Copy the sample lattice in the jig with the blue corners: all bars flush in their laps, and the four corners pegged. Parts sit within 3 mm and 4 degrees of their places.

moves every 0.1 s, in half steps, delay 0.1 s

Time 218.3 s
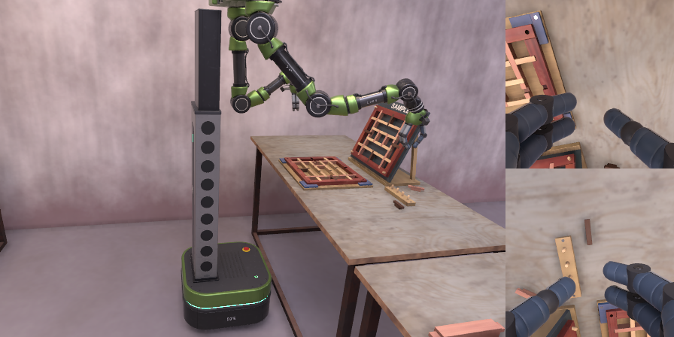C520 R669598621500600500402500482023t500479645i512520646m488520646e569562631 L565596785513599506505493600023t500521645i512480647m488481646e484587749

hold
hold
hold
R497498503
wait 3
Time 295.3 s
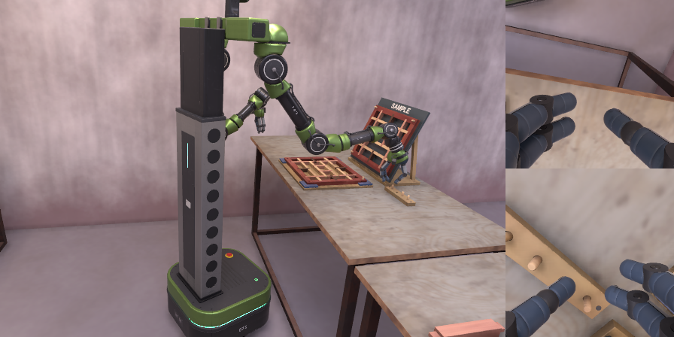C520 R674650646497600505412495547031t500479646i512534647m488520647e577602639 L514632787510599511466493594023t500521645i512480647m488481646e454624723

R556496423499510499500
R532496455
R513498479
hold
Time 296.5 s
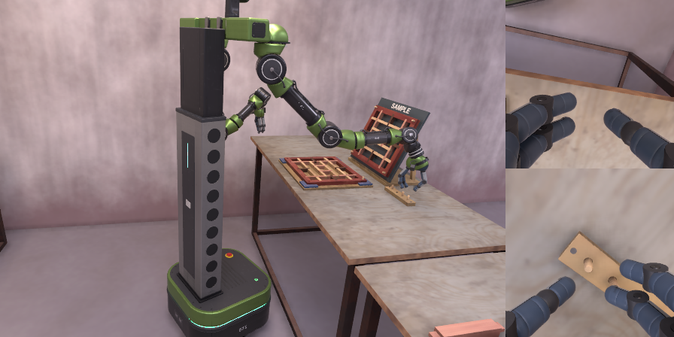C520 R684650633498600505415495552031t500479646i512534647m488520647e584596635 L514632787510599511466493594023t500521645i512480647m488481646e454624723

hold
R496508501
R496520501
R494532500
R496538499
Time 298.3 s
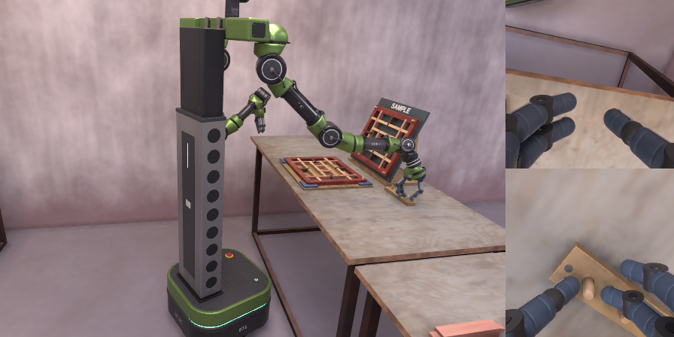C520 R684662633497600505415495553022t500485646i512534647m488515647e584595635 L514632787510599511466493594023t500521645i512480647m488481646e454624723

Rm500495499
Rm500495499
Rm500495499
Rt500502499m500495498
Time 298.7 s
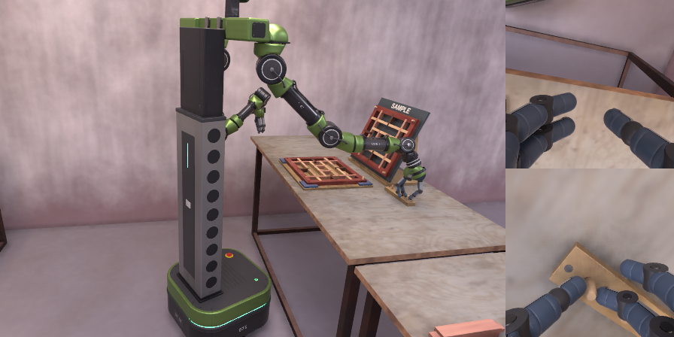C520 R684662633497600505415495553017t500488646i512534647m488510646e584595635 L514632787510599511466493594023t500521645i512480647m488481646e454624723

Rm500494498
Rt500504498m500494497
Rm500494497
Rt500505498
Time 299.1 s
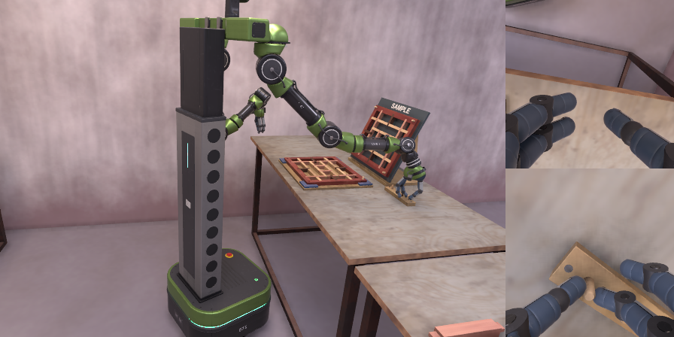C520 R684662633497600505415495553016t500489646i512534647m488509645e584595635 L514632787510599511466493594023t500521645i512480647m488481646e454624723

R497496500
R497492500
R497486500
R497482500
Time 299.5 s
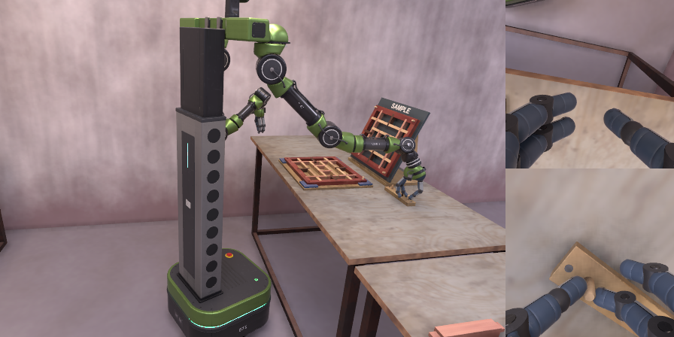C520 R684661632497600505415495553015t500489645i512534647m488509645e584596635 L514632787510599511466493594023t500521645i512480647m488481646e454624723

R499478501
R496478501
R496476501
R497474500
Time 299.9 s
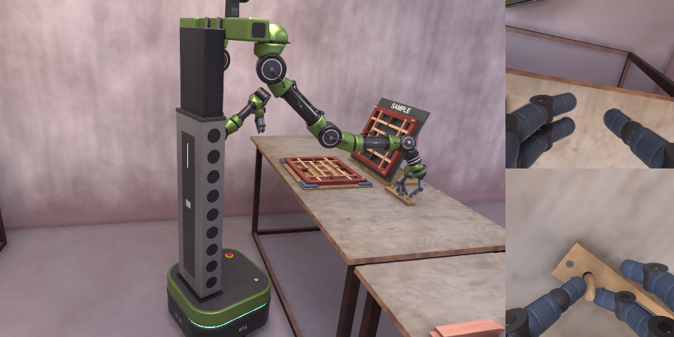C520 R684658633497600505415495553015t500489645i512534647m488509645e584596635 L514632787510599511466493594023t500521645i512480647m488481646e454624723

R497470500
R497460500
R491456503
R477454505
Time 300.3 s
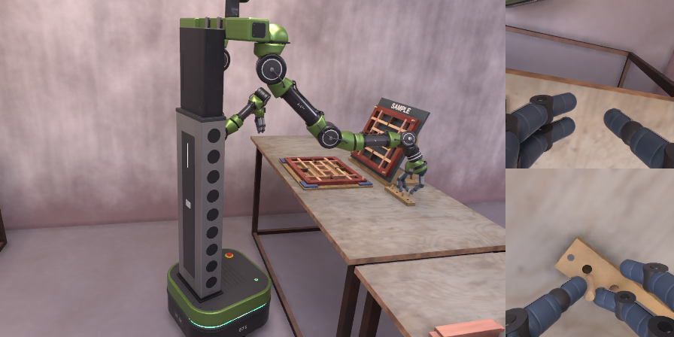C520 R684653633497600505415495553015t500489645i512534647m488509645e584596635 L514632787510599511466493594023t500521645i512480647m488481646e454624723

R450464515500504500500
R416476526500506500500
R382488536500508500500
R355494543500510500500
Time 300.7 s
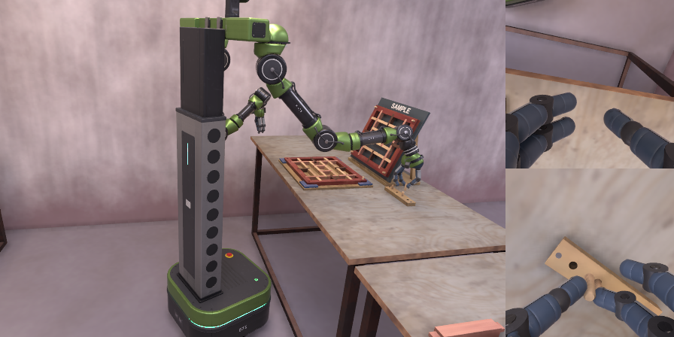C520 R675648635498600505416496555015t500489645i512534647m488509645e573605636 L514632787510599511466493594023t500521645i512480647m488481646e454624723

R339498550500510500500
R332500551499510501500
R332500551500510503500
R331500550500508503500
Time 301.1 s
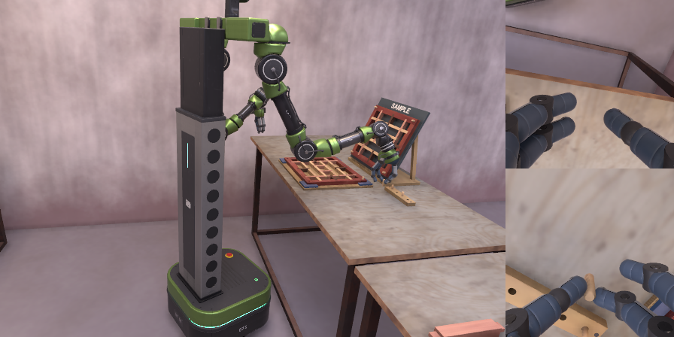C520 R649647643499600505420497559015t500489645i512534647m488509645e551617638 L514632787510599511466493594023t500521645i512480647m488481646e454624723

R332500551501506501500
R331500550
R331500550
R331500550500498500500
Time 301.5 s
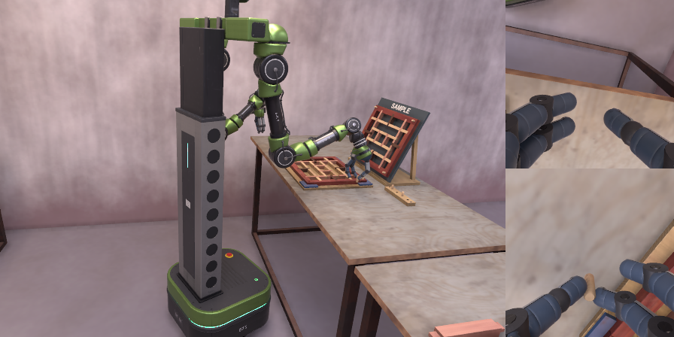C520 R621647652500600505422497562015t500489645i512534647m488509645e528623636 L514632787510599511466493594023t500521645i512480647m488481646e454624723

R334500550500494500500
R334500550500490500500
R344500546500486503500
R361504540500486503500
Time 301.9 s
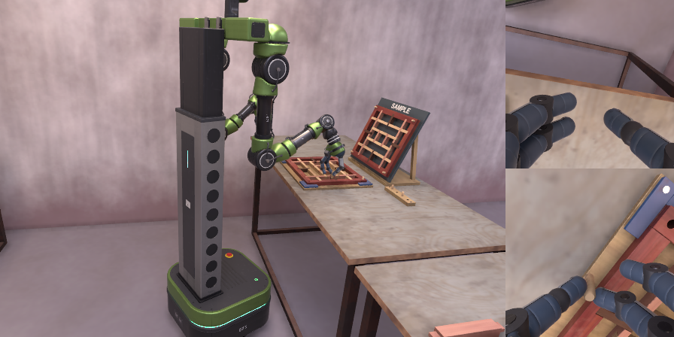C520 R593647660501600505420498559015t500489645i512534647m488509645e508623626 L514632787510599511466493594023t500521645i512480647m488481646e454624723

R393508531501486501500
R428516520501490501500
R460524511
R480528505501496501500
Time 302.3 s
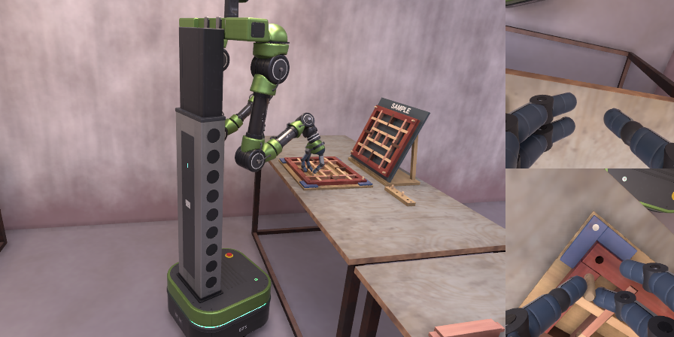C520 R576649665500600504416498554015t500489645i512534647m488509645e501621617 L514632787510599511466493594023t500521645i512480647m488481646e454624723

R493526501
R497522500
R499514499
hold
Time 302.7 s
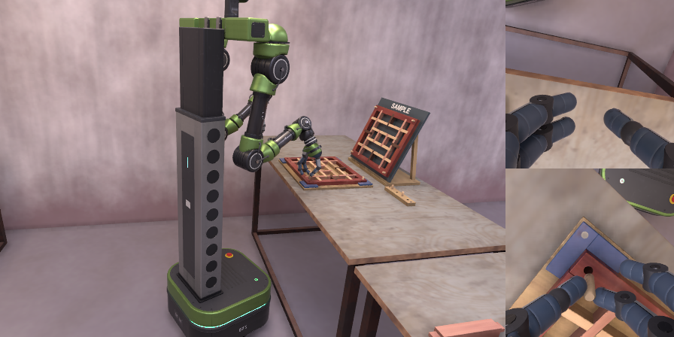C520 R575653666499600505415497552015t500489645i512534647m488509645e499621616 L514632787510599511466493594023t500521645i512480647m488481646e454624723

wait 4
R499500499
hold
hold
R497502497499500499500
hold
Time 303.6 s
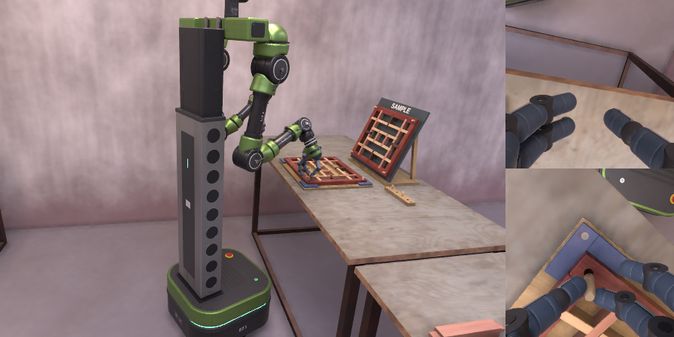C520 R575654665499600505415497552015t500489645i512534647m488509645e499621615 L514633787510599511466493594023t500521645i512480647m488481646e454624723

R497504497499500496500
R497506497500500497500
R499508499
R499508499
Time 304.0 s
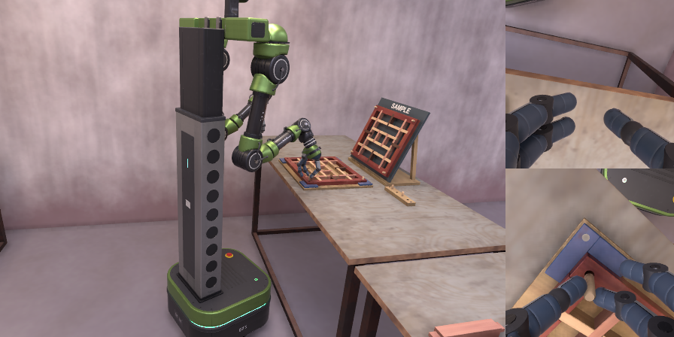C520 R575655665501600504415498552015t500489645i512534647m488509645e499620614 L514633787510599511466493594023t500521645i512480647m488481646e454624723

R499508499
R499508499
hold
hold
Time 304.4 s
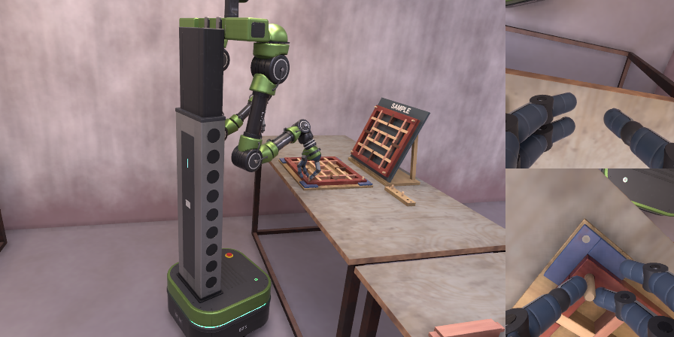C520 R575656665501600504415498552015t500489645i512534647m488509645e498620614 L514633787510599511466493594023t500521645i512480647m488481646e454624723

hold
R499504499
R499510499
R499514499
R499514499
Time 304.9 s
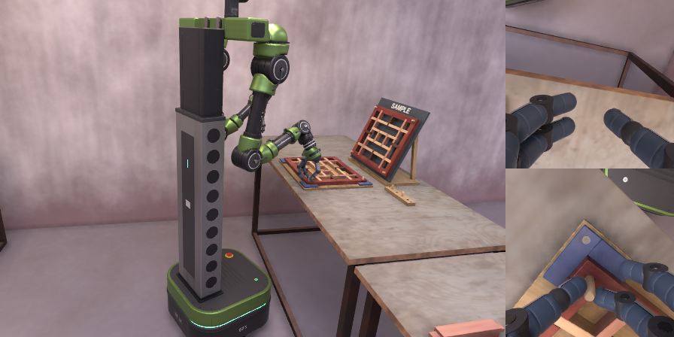C520 R575658665501600504415498552015t500489645i512534647m488509645e498620614 L514632787510599511466493594023t500521645i512480647m488481646e454624723

R499512499
R499510499
hold
Rt500500501m500496499
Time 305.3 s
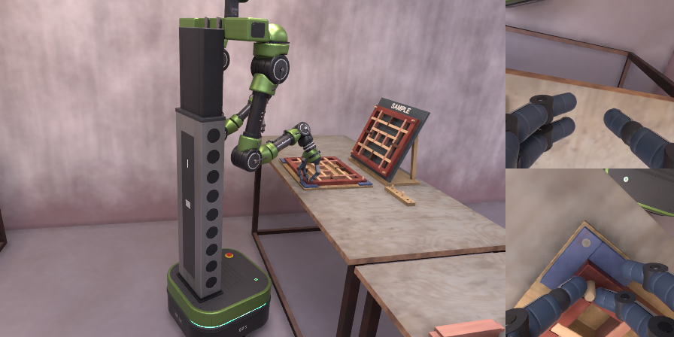C520 R575659665501600504415499552015t500489645i512534647m488509645e498620614 L514632787510599511466493594023t500521645i512480647m488481646e454624723

R497504500m500496500
Rm500497500
hold
Rm500495498
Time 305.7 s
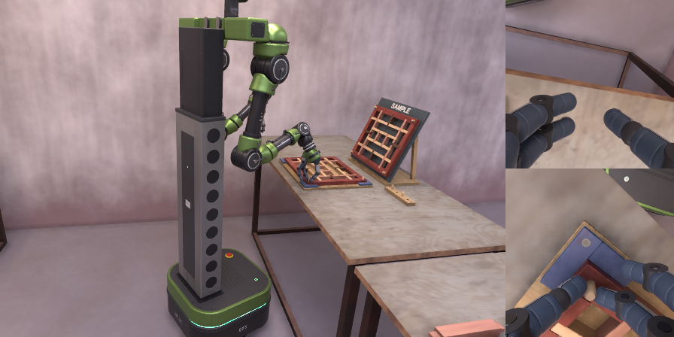C520 R575659665501600504415499552016t500489646i512534647m488510646e498620614 L514632787510599511466493594023t500521645i512480647m488481646e454624723

Rm500493497
hold
Rt500497499m500503500
Rm500503500
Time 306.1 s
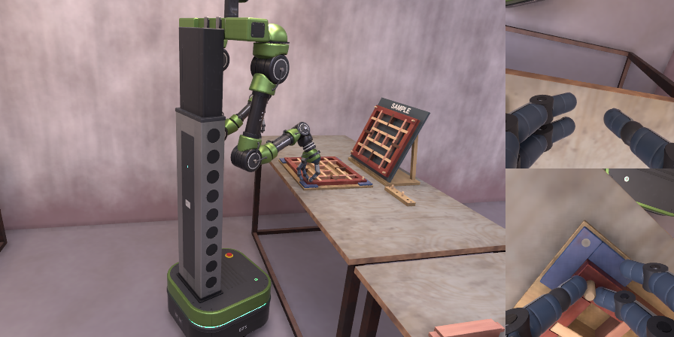C520 R575659665501600504415499552015t500489646i512534647m488509646e498620614 L514633787510599511466493594023t500521645i512480647m488481646e454624723

Rt500497499
Rt500497499m500503499
Rt500495500
Rt500493501m500504500
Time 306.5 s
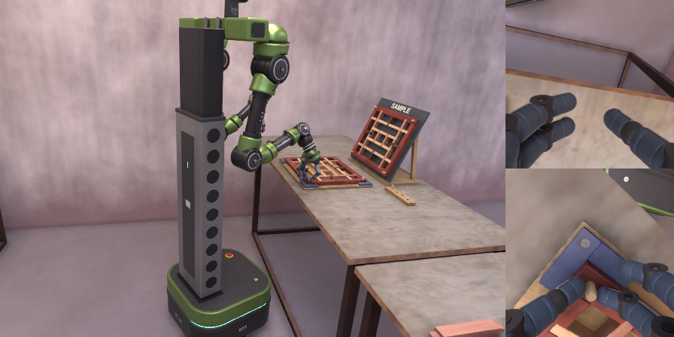C520 R575660665501600504415499552018t500488643i512534647m488513645e498620614 L514633787510599511466493594023t500521645i512480647m488481646e454624723

Rt500491503m500505501
Rt500491503m500505501
Rt500491503
Rt500491502
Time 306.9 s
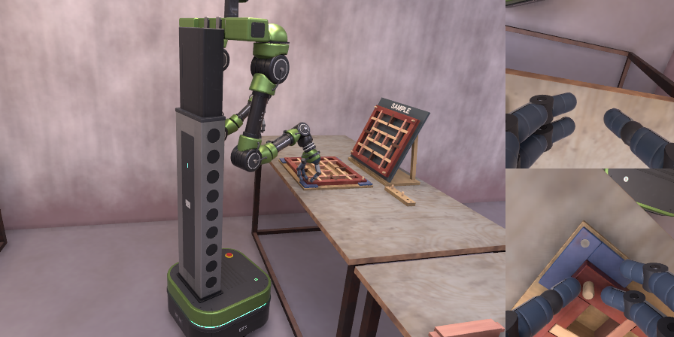C520 R575660665501600504415499552026t500482645i512534647m488518646e498620614 L514632787510599511466493594023t500521645i512480647m488481646e454624723

Rt500491502
Rt500491502
Rt500494502
Rt500502500m500501501
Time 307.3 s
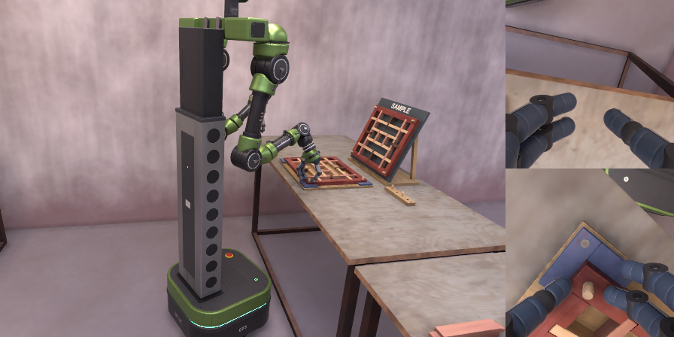C520 R575660665501600504415498552036t500473647i512534647m488519646e498620614 L514633787510599511466493594023t500521645i512480647m488481646e454624723

R499500499t500506499m500502501
R499494499
R499484499
R499470499
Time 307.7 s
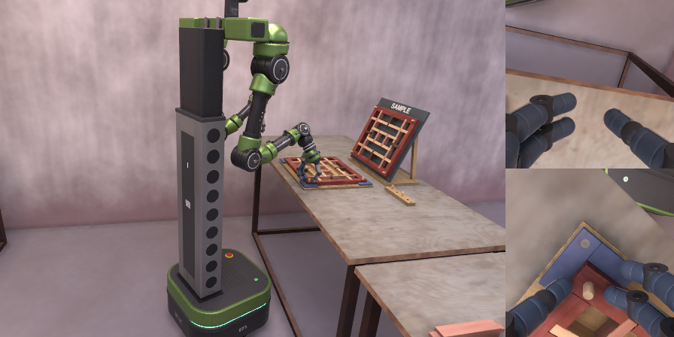C520 R575660665501600504415498552032t500478646i512534647m488520646e498620614 L514633787510599511466493594023t500521645i512480647m488481646e454624723

R501458499m500499500
R513454496500502500500m500499500
R531458492500506500500t500501500
R564470485500510500500
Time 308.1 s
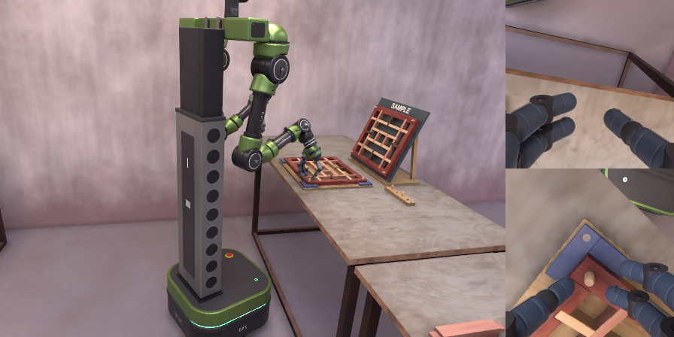C520 R576653665501600505415498553031t500479646i512534647m488520647e500621616 L514632787510599511466493594023t500521645i512480647m488481646e454624723

R596482479499512501500
R626492472499512501500
R648496468500510500500
R659496463500508500500
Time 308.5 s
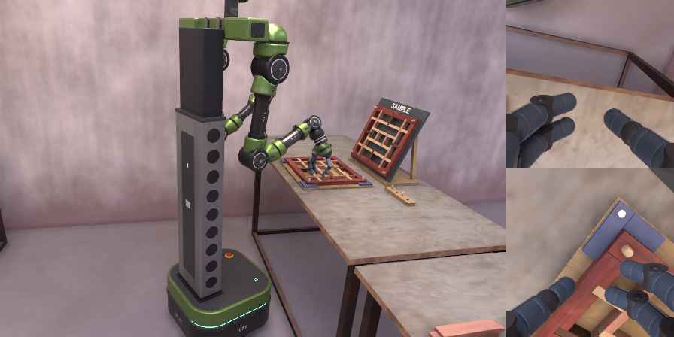C520 R592650662500600504419497558030t500479646i512534647m488520647e511624629 L514632787510599511466493594023t500521645i512480647m488481646e454624723

R663498461500506500500
R663498461
R665498463500500500500
R663498464500496500500
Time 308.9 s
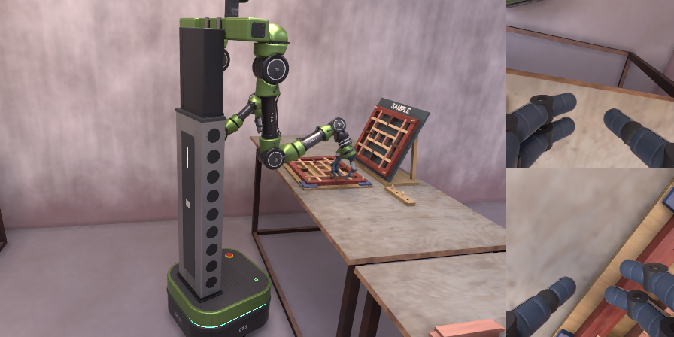C520 R620650656499600505421496561030t500479646i512534647m488520647e533622637 L514632787510599511466493594023t500521645i512480647m488481646e454624723

R663496464
R663498464501494499500
R663498464501492499500
R662498466501490499500
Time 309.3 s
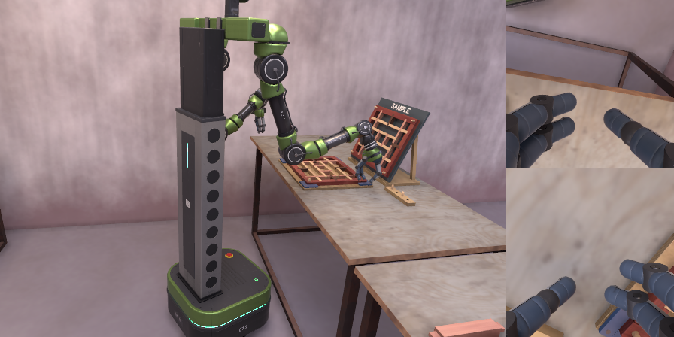C520 R648650650497600505419495559030t500479646i512534647m488520647e556615640 L514632787510599511466493594023t500521645i512480647m488481646e454624723

R657496467500490497500
R639496471500490497500
R613496476500492497500
R577498484
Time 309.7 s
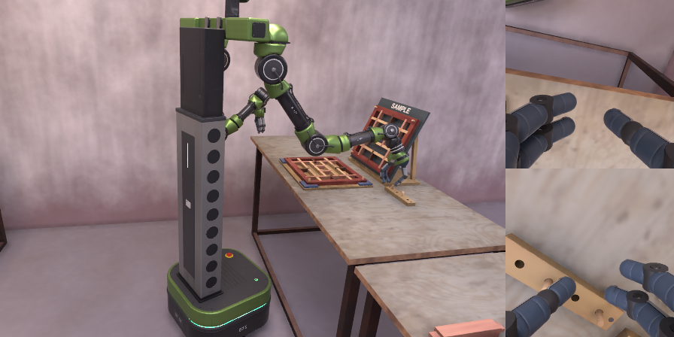C520 R674650644497600505416494554030t500479646i512534647m488519647e577602639 L514632787510599511466493594023t500521645i512480647m488481646e454624723

R543498492500496497500
R517498497
hold
hold
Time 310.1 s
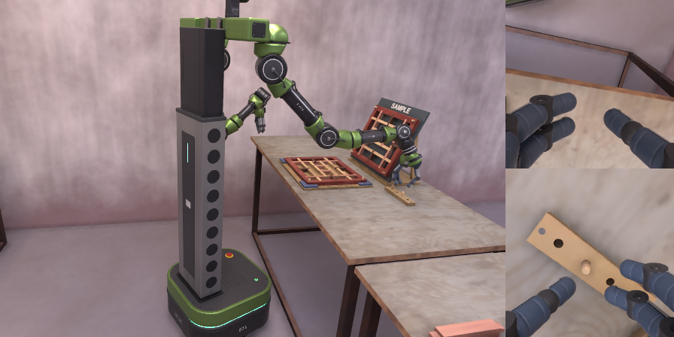C520 R682650643497600505415495552030t500479646i512534647m488519647e582597639 L514632787510599511466493594023t500521645i512480647m488481646e454624723

R499498501
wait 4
R497496503
hold
hold
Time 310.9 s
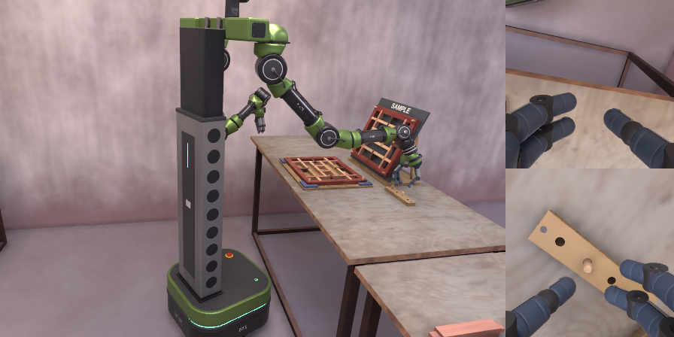C520 R682650643498600505415495552030t500479646i512534647m488519647e582597639 L514632787510599511466493594023t500521645i512480647m488481646e454624723

hold
R497508500
R496518499
R497532497499502501500
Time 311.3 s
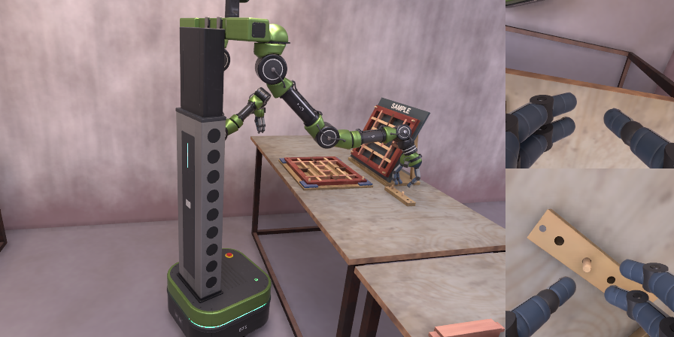C520 R682651643498600505415495552030t500479646i512534647m488519647e582597639 L514632787510599511466493594023t500521645i512480647m488481646e454624723

R497538497
R499540499
R497538500
R497530500
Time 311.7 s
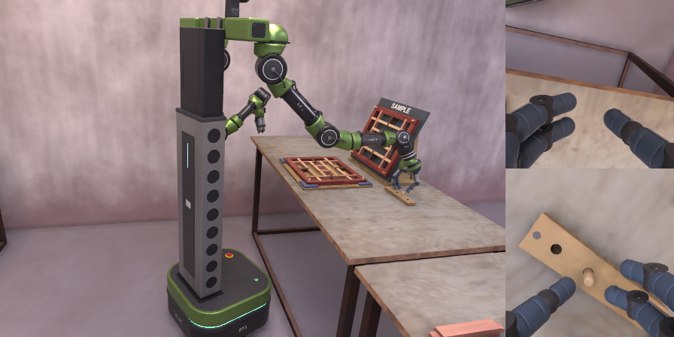C520 R682658643497600505415495553030t500479646i512534647m488519647e583597639 L514632787510599511466493594023t500521645i512480647m488481646e454624723

R497522500
hold
R497504500
hold
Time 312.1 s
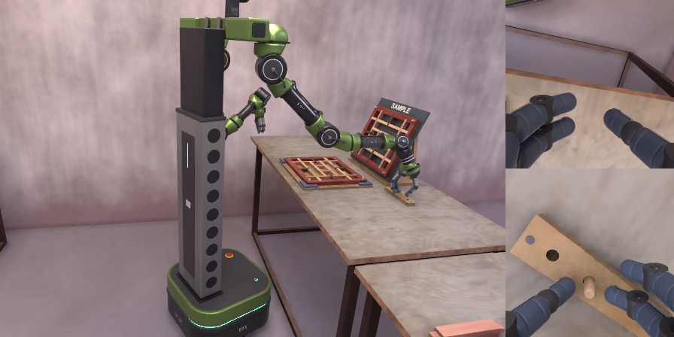C520 R682661643497600505415495553030t500479646i512534647m488519647e583597640 L514632787510599511466493594023t500521645i512480647m488481646e454624723

hold
Rt500504501m500496500
hold
Rt500504500m500496500
Rt500506499m500496499
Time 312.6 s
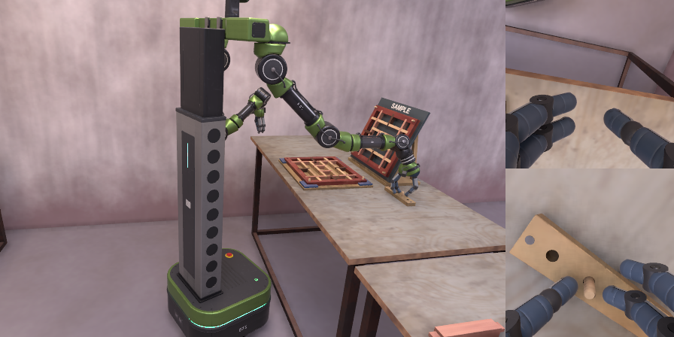C520 R682661643497600505415495553025t500483647i512534647m488516647e583597639 L514632787510599511466493594023t500521645i512480647m488481646e454624723

Rt500506499m500495499
hold
Rm500496500
Rm500496499
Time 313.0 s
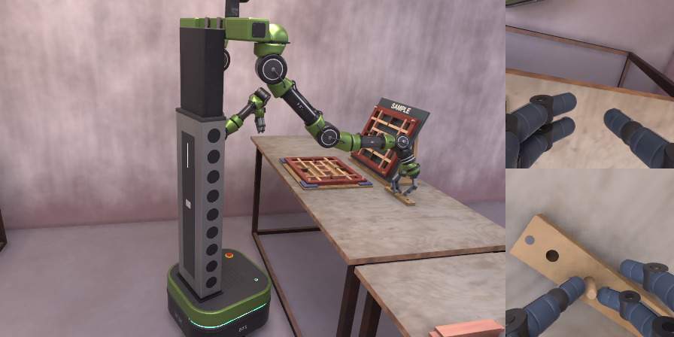C520 R682661643497600505415495553017t500488646i512534647m488512646e583597639 L514632787510599511466493594023t500521645i512480647m488481646e454624723

Rt500501500m500496499
Rt500502499m500495499
Rt500503499m500495499
Rt500504498
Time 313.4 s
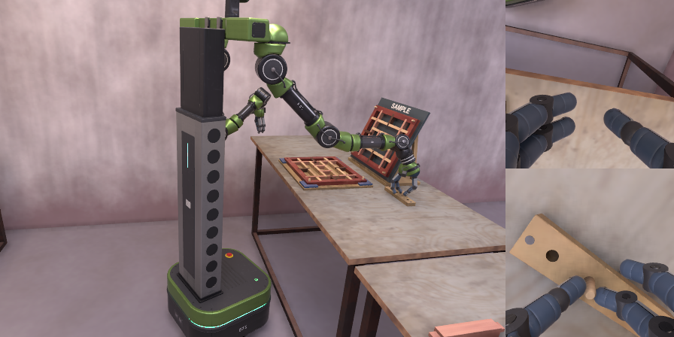C520 R682661643497600505415495553016t500488646i512534647m488510646e583597639 L514632787510599511466493594023t500521645i512480647m488481646e454624723

Rm500494497
Rt500505498
R497496500m500493497
R497492500
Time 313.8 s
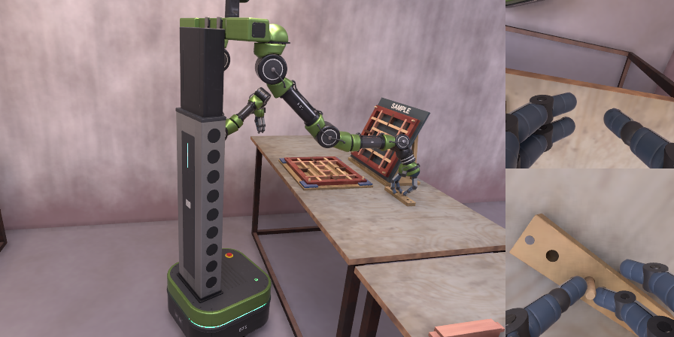C520 R682661643497600505415495553015t500489645i512534647m488509645e583597639 L514632787510599511466493594023t500521645i512480647m488481646e454624723

R497486500
R497482500
R497478500
R497478500
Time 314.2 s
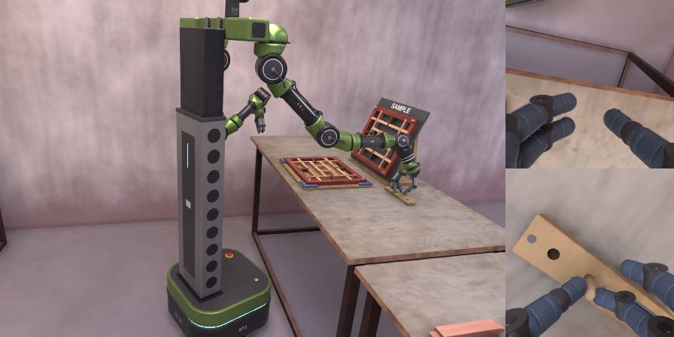C520 R682660643497600505415495553015t500489645i512534647m488509645e582597639 L514632787510599511466493594023t500521645i512480647m488481646e454624723

R497476500
R497476500
R494468503
R490460507500498500500
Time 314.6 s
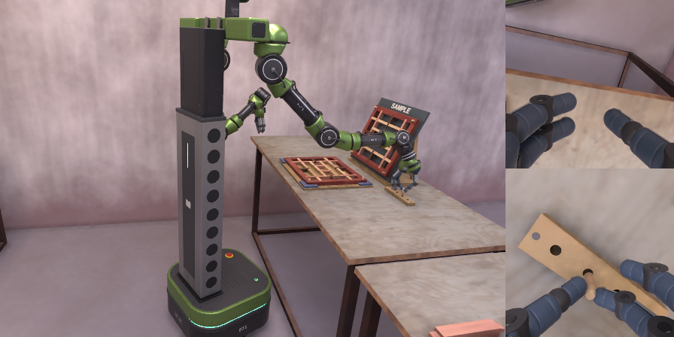C520 R682656643497600505415495553015t500489645i512534647m488509645e582597639 L514632787510599511466493594023t500521645i512480647m488481646e454624723

R474456522500494500500
R451458542500490500500
R423466567500484500500
R398478588500480500500
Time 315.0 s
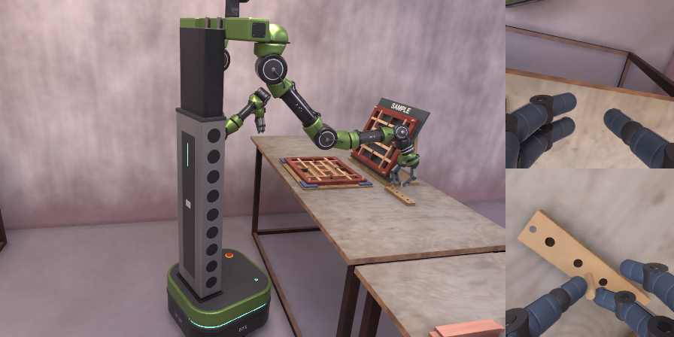C520 R677649647497600505413495550015t500489645i512534647m488509645e576602641 L514632787510599511466493594023t500521645i512480647m488481646e454624723

R381488602500474500500
R371494608500472500500
R368498611500468500500
R367500613501466501500
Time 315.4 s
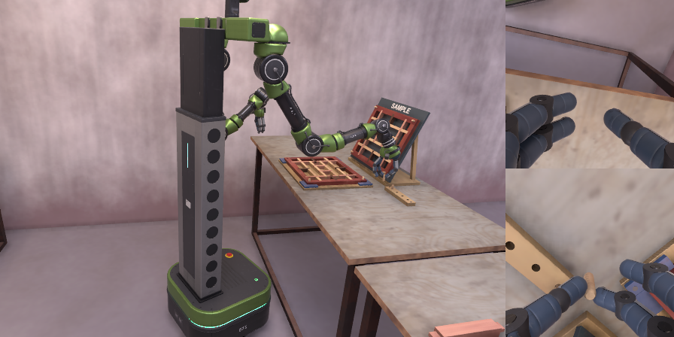C520 R658647664498600504407496537015t500489645i512534647m488509645e560612645 L514632787510599511466493594023t500521645i512480647m488481646e454624723

R368500614501464501500
R368500614501464501500
R370498613501462501500
R368500611501460501500
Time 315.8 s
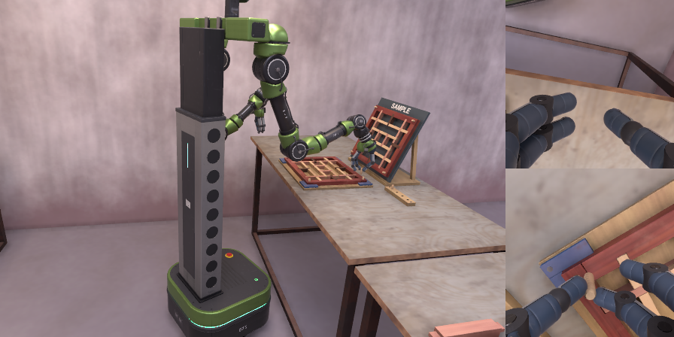C520 R636647683497600503401496517015t500489645i512534647m488509645e545618647 L514632787510599511466493594023t500521645i512480647m488481646e454624723

R368500611501460501500
R370500613501458501500
R370498613501456501500
R370500613501454501500
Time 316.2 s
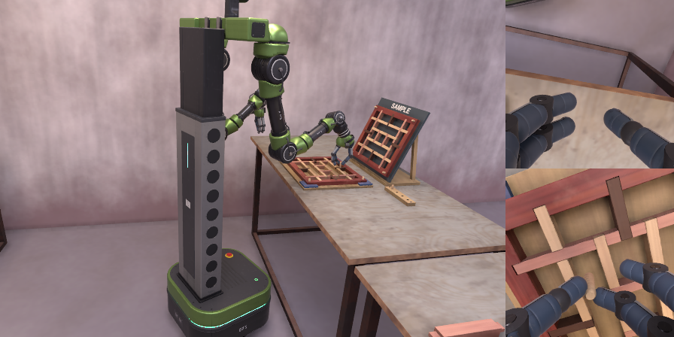C520 R614647701496600503400496493015t500489645i512534647m488509645e535621647 L514632787510599511466493594023t500521645i512480647m488481646e454624723

R368500614501454501500
R368500614501454501500
R370500613501454501500
R368500611503454500500
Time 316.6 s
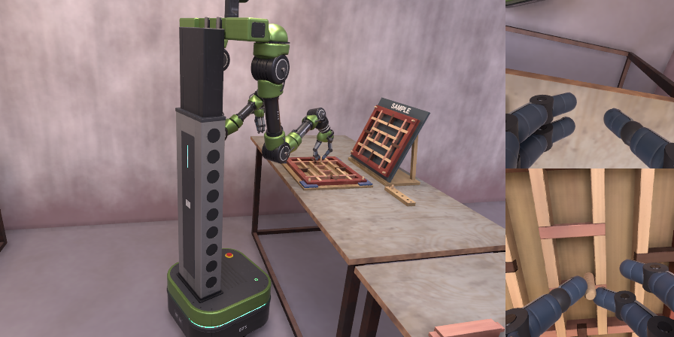C520 R592647720496600501406496467015t500489645i512534647m488509645e529621649 L514632787510599511466493594023t500521645i512480647m488481646e454624723

R370500613503454500500
R371498611501456501500
R380500603501458501500
R394502592501464501500
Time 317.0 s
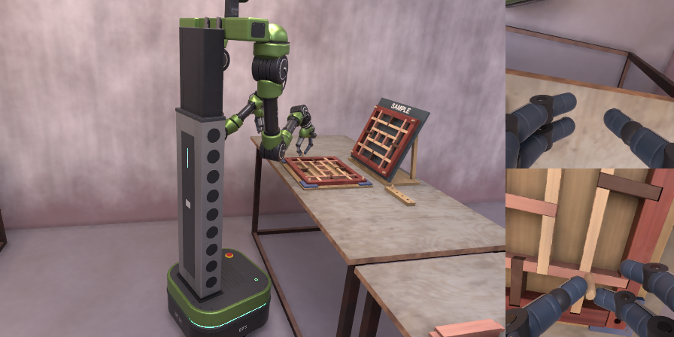C520 R571647739496600500417497444015t500489645i512534647m488509645e526620655 L514632787510599511466493594023t500521645i512480647m488481646e454624723

R418508568501474501500
R446512544501484501500
R471520522
R487524510501496501500
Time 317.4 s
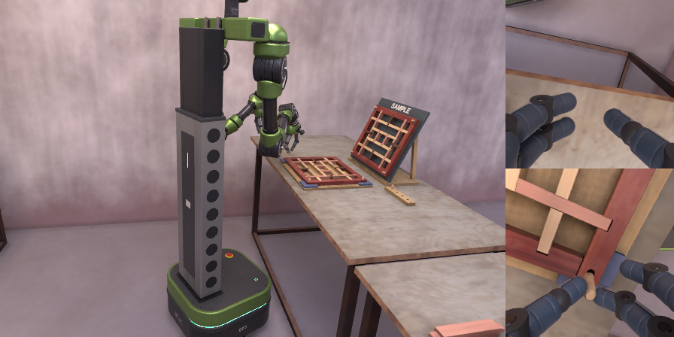C520 R558649750496600500426496432015t500489645i512534647m488509645e525619659 L514633787510599511466493594023t500521645i512480647m488481646e454624723

R496524501
R499520499
R500514497503500500500
hold
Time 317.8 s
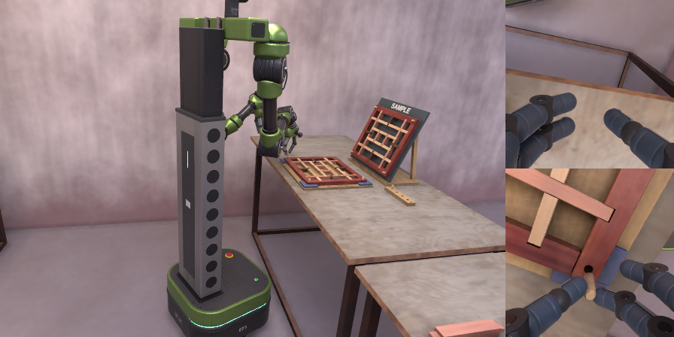C520 R557653751495600500427496431015t500489645i512534647m488509645e524620659 L514633787510599511466493594023t500521645i512480647m488481646e454624723

hold
hold
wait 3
R501500496
hold
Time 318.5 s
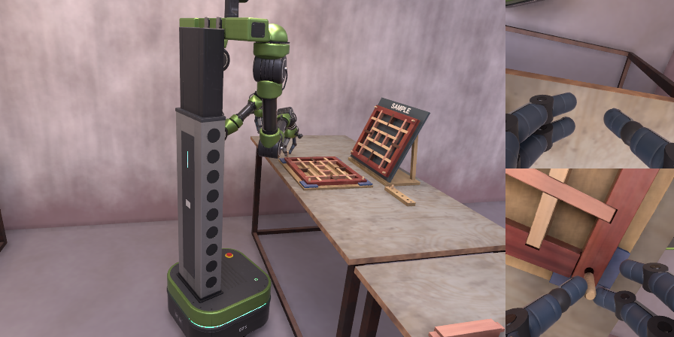C520 R557653751495600501427497432015t500489645i512534647m488509645e524620658 L514633787510599511466493594023t500521645i512480647m488481646e454624723

hold
hold
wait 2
R499500499499500501500
R499502499
